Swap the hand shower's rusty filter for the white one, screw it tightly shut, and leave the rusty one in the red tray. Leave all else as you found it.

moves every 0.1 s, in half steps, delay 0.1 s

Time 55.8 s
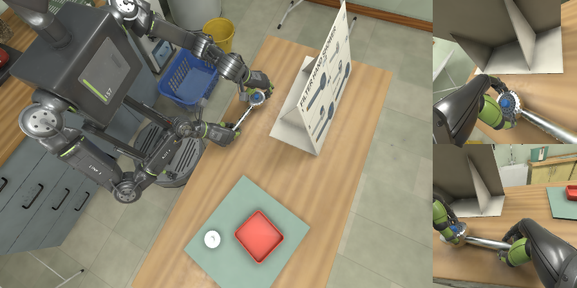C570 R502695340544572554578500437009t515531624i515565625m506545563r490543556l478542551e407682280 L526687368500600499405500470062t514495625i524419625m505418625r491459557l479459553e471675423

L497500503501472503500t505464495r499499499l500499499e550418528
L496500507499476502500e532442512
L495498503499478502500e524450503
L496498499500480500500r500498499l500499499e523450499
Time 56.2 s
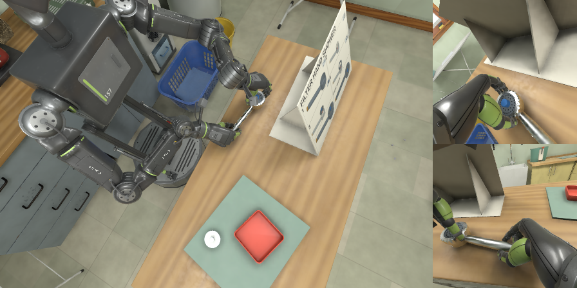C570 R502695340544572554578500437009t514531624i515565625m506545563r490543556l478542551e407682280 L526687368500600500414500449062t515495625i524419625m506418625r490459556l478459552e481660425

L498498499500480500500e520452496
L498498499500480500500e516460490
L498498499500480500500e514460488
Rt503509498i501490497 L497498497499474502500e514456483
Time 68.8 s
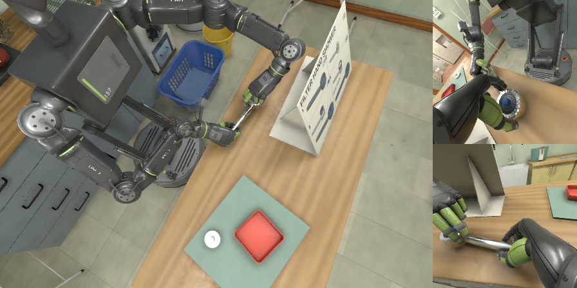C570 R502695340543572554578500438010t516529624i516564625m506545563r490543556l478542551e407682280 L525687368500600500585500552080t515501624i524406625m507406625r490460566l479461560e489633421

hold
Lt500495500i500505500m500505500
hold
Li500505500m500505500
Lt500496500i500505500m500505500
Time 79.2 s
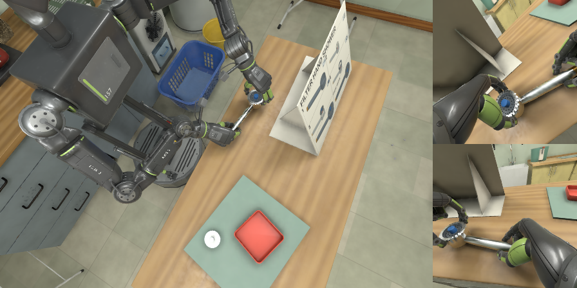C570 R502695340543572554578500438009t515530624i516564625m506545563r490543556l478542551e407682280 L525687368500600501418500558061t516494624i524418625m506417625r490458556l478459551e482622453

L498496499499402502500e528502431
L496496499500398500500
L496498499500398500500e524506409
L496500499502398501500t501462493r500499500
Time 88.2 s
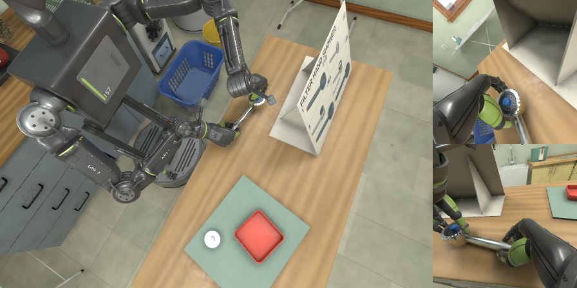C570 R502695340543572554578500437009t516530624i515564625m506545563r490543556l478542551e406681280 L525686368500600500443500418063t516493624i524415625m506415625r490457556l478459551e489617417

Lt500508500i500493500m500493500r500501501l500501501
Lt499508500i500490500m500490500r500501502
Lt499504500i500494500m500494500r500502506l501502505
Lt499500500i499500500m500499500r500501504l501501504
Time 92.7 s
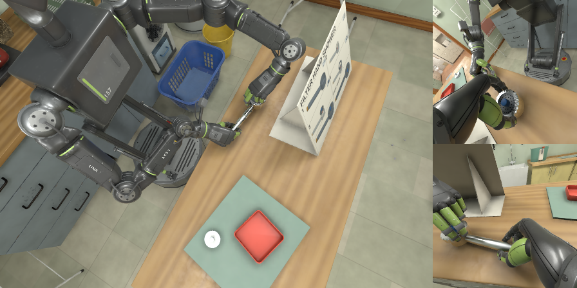C570 R503695340544572554578500437009t515530624i515564625m506545563r490543556l478542551e407682280 L525686368500600501585500553062t515493624i524417625m506415625r490460563l479461557e489630421

L497496501500426500500r500500497l501500498e489502584
L497496501498408499500t503461492r500500497l500500498
L497496501498400499500e476490597
L498496499498402499500r500499497l500500498
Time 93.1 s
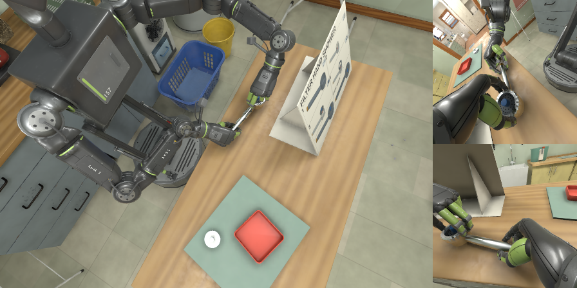C570 R503695340544572554578500437009t515530624i515564625m506545563r490543556l478542551e406681280 L525686368500600501546499589061t515493624i525418626m507416625r490460560l479460554e487631439

L499496497498412499500e480464559
L499496497498424499500
L498496499500428500500t504462492i497519497r499499499l500499499
L496496499500434500500
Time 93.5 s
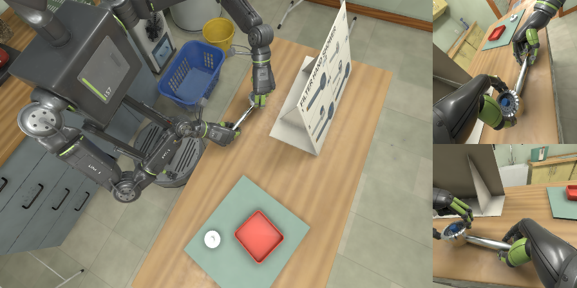C570 R502695341544572554578500437009t515530624i515564625m506545563r490543556l478542551e407682280 L525687368500600501481499598061t515493624i525417626m507416625r491459557l479460553e482624453

L496496499500438500500e496468505
L496496499500438500500m499520495r500498499l500499499
L498496499500432500500
L498496499500428500500
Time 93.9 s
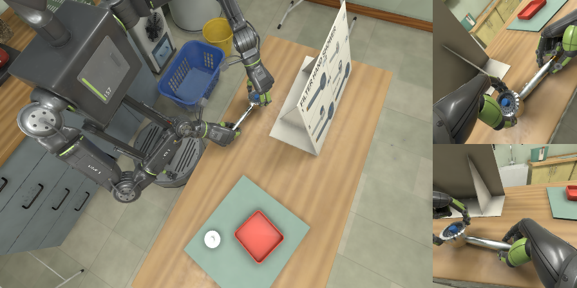C570 R503695340543572554578500437009t515530624i515564625m506545563r490543556l478542551e407682280 L525686368500600501437499577061t515493624i524417626m507416625r490458556l478459552e481618454

L498496499500422500500
L498496499500410500500e522500450
L499496497500402500500
L501498498500400500500e525500420
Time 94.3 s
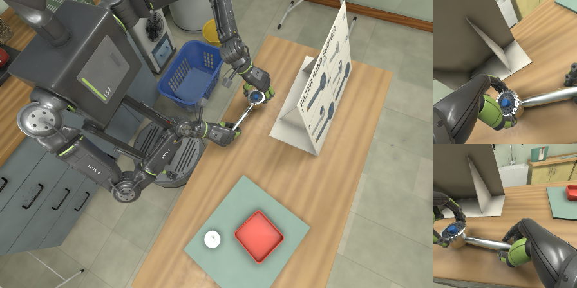C570 R502695340543572554578500437009t515530624i515564625m506545563r490543556l478542551e406681280 L525686368499600501407499536061t516493624i524417626m506416625r490457556l478459551e484618448

L498500499500400500500
L496496501502400501500
L496498501501406503500e512512414
L496500501501422503500
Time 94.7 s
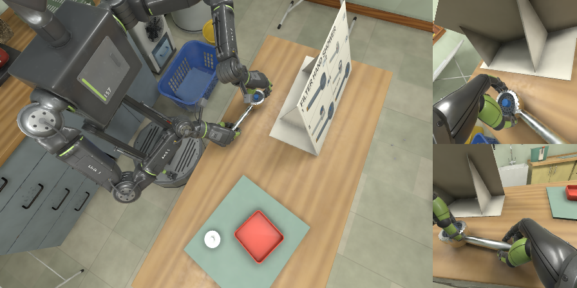C570 R502695340543572554578500437009t515530624i515564625m506545563r490543556l478542551e407682280 L525686368501600500412500453061t516493624i524417625m506416625r490457556l478459551e489620430

L496494501502446501500
L494484500502474501500
L496476501
L498472499e499476497
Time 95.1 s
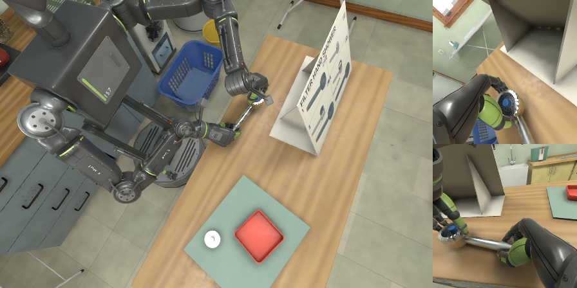C570 R502695340543572554578500437009t514530624i515564625m506545563r490543556l478542551e406682280 L525685368500600501439501421061t516493624i524417625m506416625r490457556l478459551e490622420

L498472499e498472499
L498470499e498476499
Rt502509498 L498476499e497478501
L497488501
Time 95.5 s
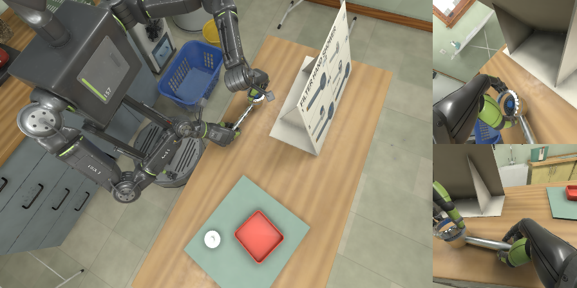C570 R502695340544572554578500437009t514530624i515564625m506545563r490543556l478542551e407682280 L525679368500600501439501421061t516493624i524417625m506416625r490457556l478459551e489616420

hold
hold
hold
hold
Rt501506499i501494499 L515494519500514500500
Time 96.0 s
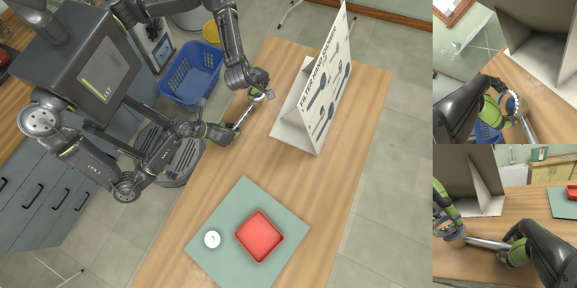C570 R502695340543572554578500437010t515530624i515564625m506545563r490543556l478542551e406682280 L525678368500600501439501421061t516493624i524417625m506416625r490457556l478459551e489615420

Rt500501500i500499500 L534492540500530500500
Rt500498500i500502500 L550490562498546499500
R497494501t500496500i500504500 L563488574498556499500t501462492m500519496e482490599
R496480499t500493500i500506500m500500502r500499501l500499501 L569486582501562498500e476494599
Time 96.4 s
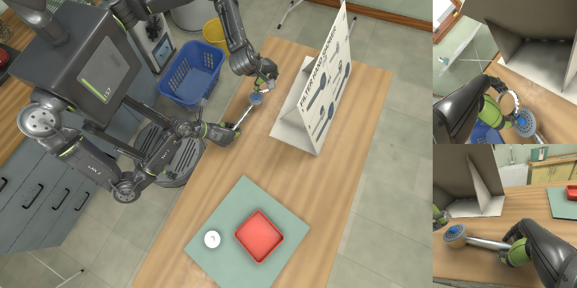C570 R502695340544572554578500437012t514528624i515566625m506545563r490543556l478542551e406682280 L534677378499600500420500440061t516493624i524417625m506416625r490457556l478459551e488614431

R494466494i500506500m500499506r500499502 L569486582501562498500e470502596
R494458494i500503500m500500506r500498506l501498505 L566486577499560497500e468504584
R498454499i500501500m500500506r500499504l501499503 L565486575499558497500
R514454517502498501500m500500505l501499506 L553488560501548498500
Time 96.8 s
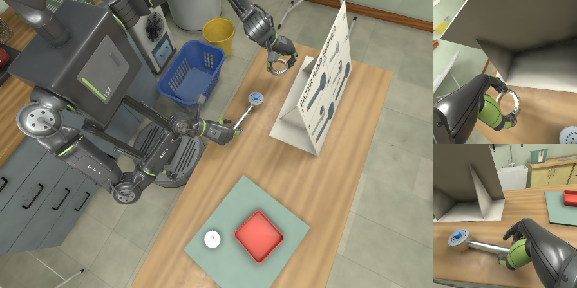C570 R502687340544572554578499437021t514522624i515572625m506544569r490541560l478540554e408680279 L549675396499600500402500482061t515493624i524417625m506416625r490457556l478459551e482613452

R529454534m500499504r500500502 L535490542501534498500
R538454541501498498500m500500502l500499504 L519494520
R539456543501498498500m500500502r500500502e554472536 L505496506498504499500
R529464534503498499500r500500502
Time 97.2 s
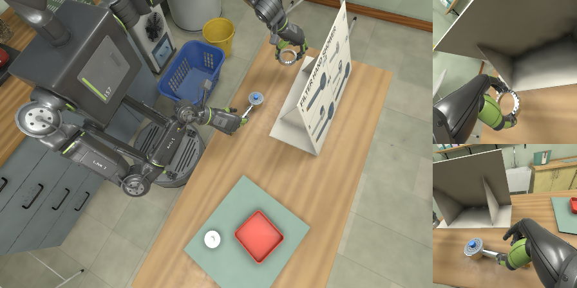C570 R509677347543571555579500439021t514522624i515572625m506544573r490541563l479539559e417676285 L557674404500600501400500503061t515493624i524417625m506416625r490457556l478459551e478615459

R518474524r500500502
R509486513r500500502
Rr500500502
R498496499
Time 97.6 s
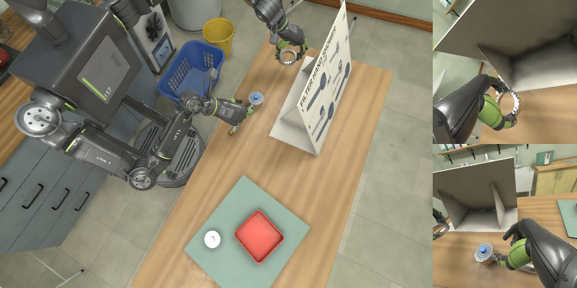C570 R513673352543571556579500439021t514522624i515572625m506543574r490541565l478539560e424672289 L556673404500600500400500503061t515493624i524417625m506416625r490457556l478459551e478615459

hold
hold
R510504516
R522512532
R531518547 Lt503462493
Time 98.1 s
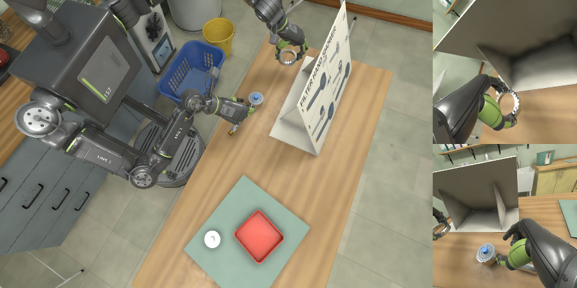C570 R515674355543571556579500439021t514521624i515572625m506543574r490541566l478539560e425672291 L556673404500600500400500503061t515493624i524417625m506416625r490457556l478459551e478615459

R536520553e527488548
R529520547e525480533
R521522534e521478519
R512524516e515482505
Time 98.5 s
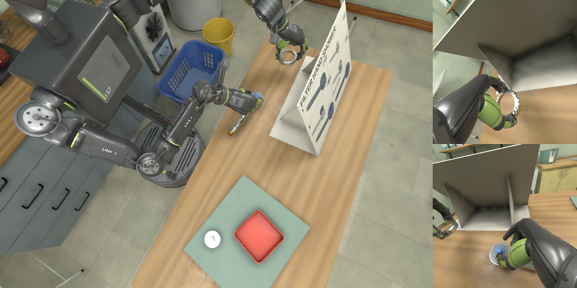C570 R523679366543571556580500439021t514521624i515572625m506543574r490541566l478539560e430670300 L557674404500600500400500503061t515493624i524417625m506416625r490457556l478459551e478615459

R504526508e510486495
R499522502e506488494
R498514499e503492497
R498506499e503494499
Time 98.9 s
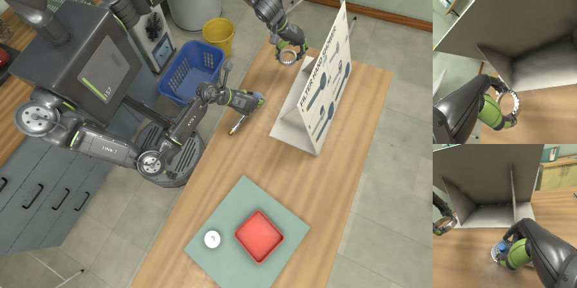C570 R524685367543571556579500439021t514521624i515572625m506543574r490541566l478539560e432666299 L556673404500600500400500503061t515493624i524417625m506416625r490457556l478459551e478615459

hold
hold
Rt499506500i500495500
Rt499512500i500489500
Rt499512500i500489500
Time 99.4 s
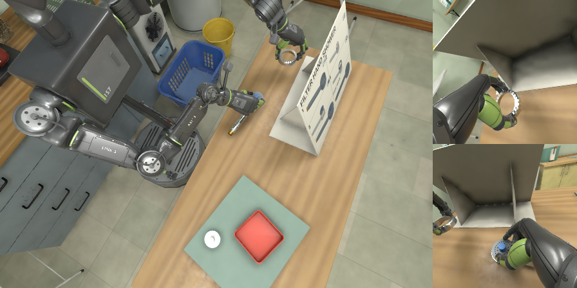C570 R524685368543571556580500439020t516522625i515571625m506543574r490541566l478539560e432666299 L556673404500600500400500503061t515493624i524417625m506416625r490457556l478459551e478615459

Rt499503499i500498499
Rt500506498i501495498m500500498r500500498l501500499
Rt500509497i501492498m500500497r500500497l501500497
Rt499510497i501492498m500500497
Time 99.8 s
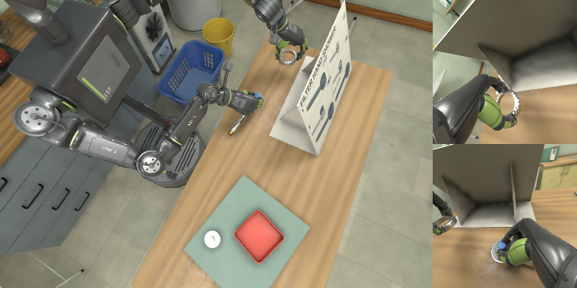C570 R524685368543571556580500439007t517531624i516562624m506544574r490541566l479539559e432666299 L556673404500600500400500503061t515493624i524417625m506416625r490457556l478459551e478615459

Rt499510497i501493498m500500497r500500497l501500497 Lt504461492m499519496
R497496497t499511497i501492498m500500497r500500497l501500497
R497480495m500500497
R495464488500502500500t500508498i501494498m500500497r500500497l500500498
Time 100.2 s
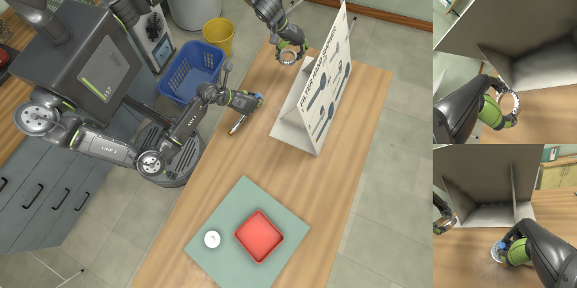C570 R524685368543571556580500439005t517532624i516560624m507544570r490540562l479539556e432666299 L556673404500600500400500503061t516493624i524417625m506416625r490457556l478459551e478615459

R484468464500506500500t500504499i500496499m500500497l500501498
R471484437500512500500t500503499i500497499m500500497r499501498l500501499
R463492417500516500500l500501500e470510442
R460496406501516498500t501505499i501495499r499502499l500501500e464508434
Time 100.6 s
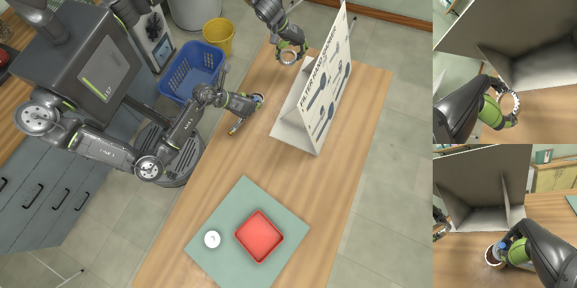C570 R521680359546571554576500435005t515533624i515561625m507544566r490540559l479540553e430666293 L556674404500600500400500503061t516493624i524417625m505416625r490457556l478459551e478615459

R459498402500516500500t501506498i501494498l500501499e457510435
R459498402500518500500t501507498i501493498m500501499r500501499e456508440 Lt501461492
R459498403500518500500t501508498i501492497m500501498r500501498l500501499e453506443
R461498404500518500500t501510497i501491497l500501499e450504445
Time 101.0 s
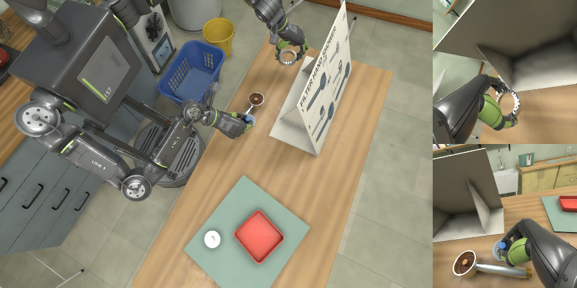C570 R513680338553571547567500426005t516533624i516561625m507544565r490542558l478541552e421668279 L556673404500600500400500503061t516493624i524417625m505416625r490457556l478459551e478615459

R463500411500516500500e451500449
R466504420500514500500t501508498i501493498m500500499l500500499e454500459
R479520447500510500500t501504499i501496499e465506477
R489536474t501503500i500497500m500500501r500500501l501499501
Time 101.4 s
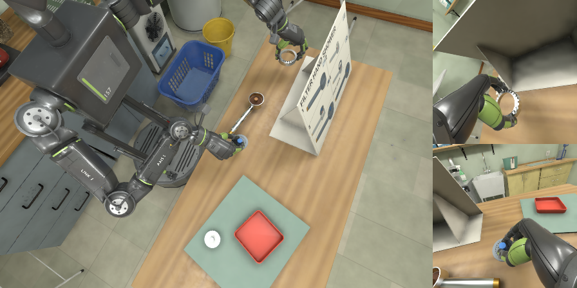C570 R505681318558571540557500418005t516533624i516560625m507545563r490543556l478542551e410668268 L556673404500600500400500503061t515493624i524417625m505416625r490457556l478459551e478615460

R496544492i500497499m500499503r500499502l501499502
R497544497500502500500r500499502
R496536499t501505499i501495499l500500502
R498522499
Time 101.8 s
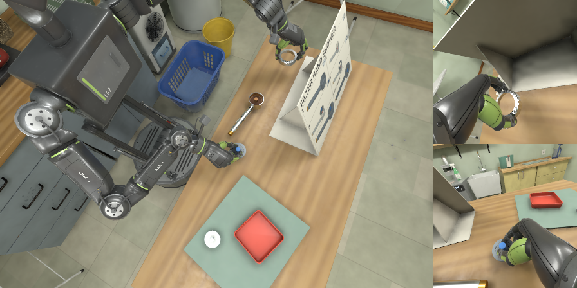C570 R504690315559571539555500417005t516532624i515561625m507544565r490542558l478541553e405672267 L556674404500600500400500503061t515493624i524417625m505416625r490457556l478459551e478615460

R499510497
hold
hold
Rt500503499i500496499m500500501r500500501
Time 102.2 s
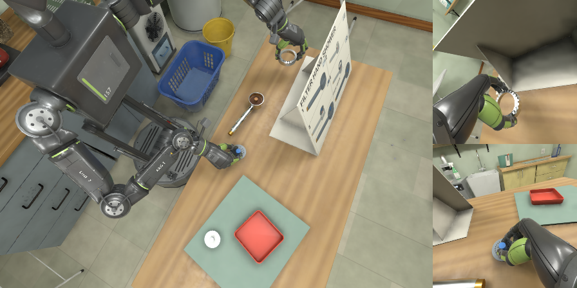C570 R504693315559571539555500417005t517532624i516561625m507544566r490542559l478541554e404673268 L556673404500600500400500503061t515493624i524417625m505416625r490457556l478459551e478615460

Rt500501500i500499500r500500501
Rt500499500i500501500m500500499r500500499
Rt500497500i500503500m500500499r500500499
Rt500497500i500503500
hold
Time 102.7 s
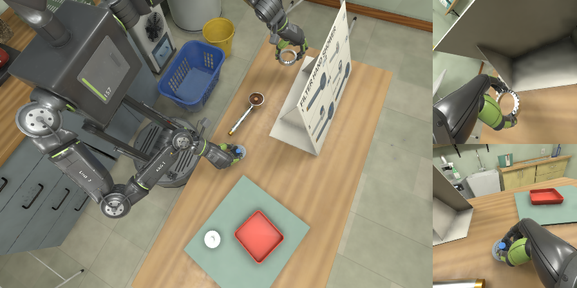C570 R504693315559571539555500417008t516530625i516563625m507544565r490542559l478541554e404673268 L556673404500600500400500503061t515493624i524417625m505416625r490457556l478459551e478615459

Rm500500502r500499503l500499502
Rt499499500r500498503l501498503
R496494499m499500507r500498504l501499504
R496480501i499500500r500499503l501499503
R497464501500498500500m500500505e514482494
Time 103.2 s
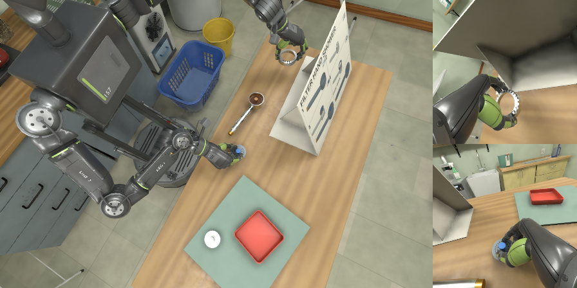C570 R504693315559571539555500417011t516528625i516565626m507544567r490540561l478539556e404673268 L556673404500600500400500503061t515493624i524417625m505416625r490457556l478459551e478615459

R503460511497494501500m500500502r500500502l500500501e524478497
R508464528497490503500m500500502l500500501e533480508
R518472558493480508500e549480524
R526476584488472511500r500501501e566474537 Lt501461492m501518496
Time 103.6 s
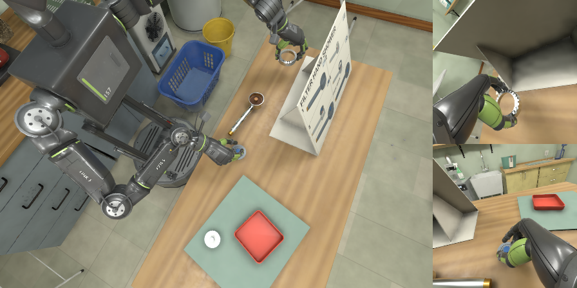C570 R505686318556572540559500419011t515528625i515565626m506543573r490539565l478539559e408669268 L556673404500600500400500503061t515493624i524417625m505416625r490457556l478459551e478615459

R531476597486466512500r500501501e574468546
R532474600486464512500e574462552
R529476595488466513500e567460554
R526478585488470511500e558462556
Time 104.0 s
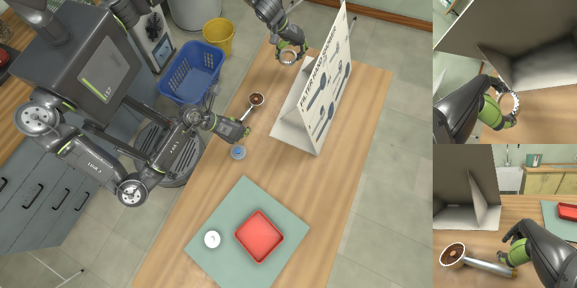C570 R512681339539581544577498436011t515528625i515565626m506543574r490540566l479539559e424663277 L557674404500600500400500503061t514493624i524418625m507416625r490457556l478459551e478615460

R520482563491478508500e543470545
R512486541494486505500e528478532
R504492520497492501500
R500494508 Lt504462492
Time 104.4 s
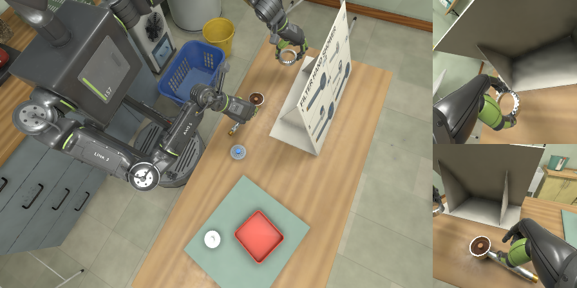C570 R516678353526586544586500449011t515528625i515565626m506543574r490540566l479539559e434656287 L556674404500600500400500503061t514493624i524418625m507416625r490457556l478459551e478615460

hold
R498498499500500500500
hold
hold
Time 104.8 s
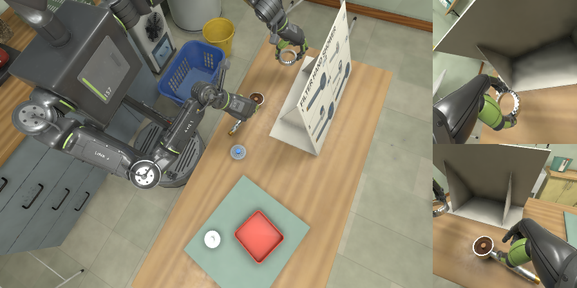C570 R517678355524587544588500452011t515528625i515565626m506543574r490540566l479539559e434655288 L556673404500600500400500503061t514493624i524418625m507416625r490457556l478459551e478615459

hold
R509506518
R522518538
R529526549e522494551
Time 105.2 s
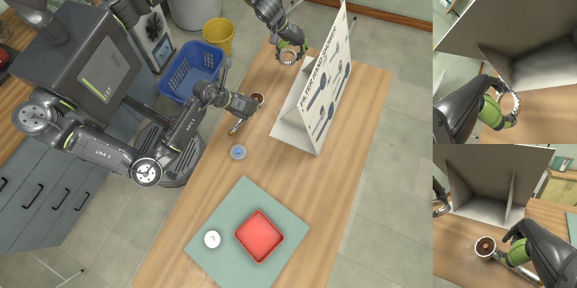C570 R518678356524587544588500452011t515528625i515565626m506543574r490540566l479539559e435655290 L556673404500600500400500503061t515493624i524418625m507416625r490457556l478459551e478615460

R529528549e524478545 Lt504461493m499519496
R519530533e518476529
R508528515e510484514
R501526503e505492506
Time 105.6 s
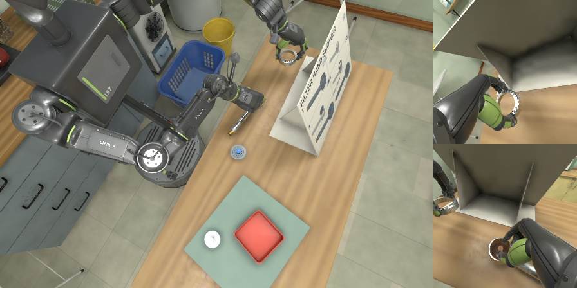C570 R524686367524587543588500452011t515528625i515565626m506543574r490540566l479539559e440652298 L557674404500600500400500503061t515493624i524417625m506416625r490457556l478459551e478615460

R498516499e503494503
R498510499i500501500e501496503
hold
R497504497i500504500
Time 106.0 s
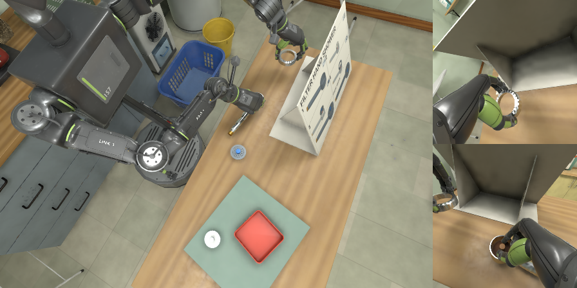C570 R524689367524587544588499452008t516530624i516562625m506543574r490540566l479539559e440651299 L556673404500600500400500503061t516493624i524417625m506416625r490457556l478459551e478615459

Rt499498500
Rt499504500i500498501
Ri499499501
Rt499504500i500497500
Rt500501500i500499500
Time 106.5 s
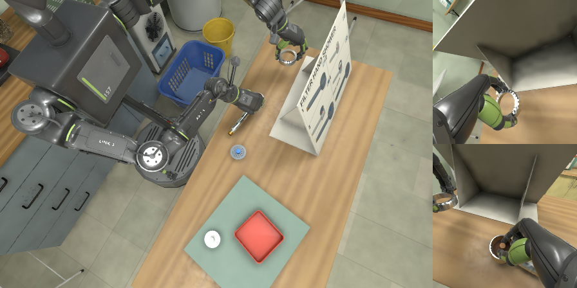C570 R524690367524587544588500452005t515532624i516561626m506544574r490540566l479539559e440651299 L556673404500600500400500503061t516493624i524417625m506416625r490457556l478459551e478615459

Rt500504499i500495499m500500499r500500499
Rt501508497i501491497m500500497r500500497l501500498
R497496497t501511496i502489496
R496478499m500500497r500500497l501501497e507482498
R498456499t501508498i501494498m500500497r500500497e511468497
R496444499t500504499i500497499m500500497l500500498e509468497
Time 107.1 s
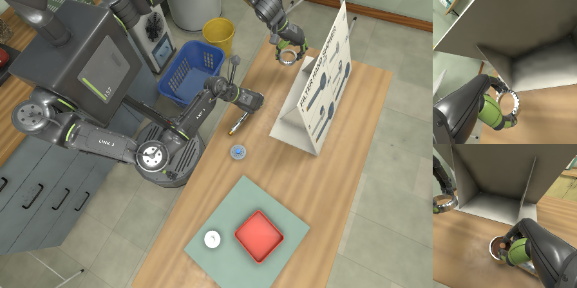C570 R524687367524587543588500452002t515534624i516559625m506544571r490540562l479539557e441649298 L557674404500600500400500503061t516493624i524417625m506416625r490457556l478459551e478615459

R496442492500502500500i500496499m500500497r500500497l500500498
R492462464500506500500m500500497r500501498
R489478434500510500500l500501499
R487492408500516500500
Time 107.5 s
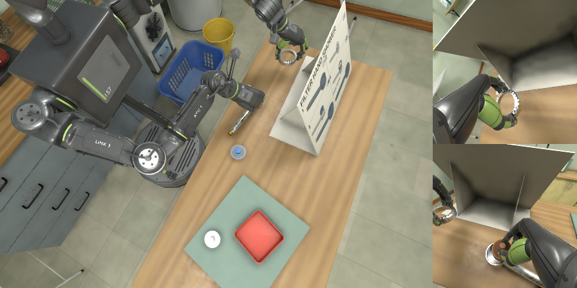C570 R524678362526587543586500449003t515534624i516560625m506544567r490541559l479540554e441644295 L556673404500600500400500503061t516493624i524417625m506416625r490457556l478459551e478615459

R484496390502520501500e471500432
R482496383502520501500e466496429
R484494384500520500500e462500434
R484496384500520500500e460502440
